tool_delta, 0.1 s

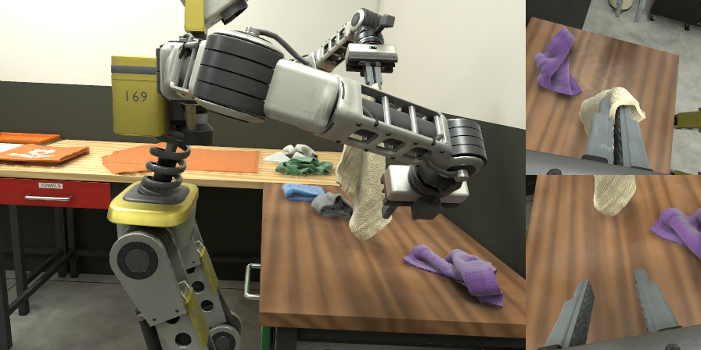R 244 211 688, -1 64 77, 100 0 1, 40. L 253 19 977, 2 77 -64, -100 1 -2, 4. Base. Camera 1184, 1 22 97, 100 -5 0

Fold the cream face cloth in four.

L500500500500500500502 B500500500
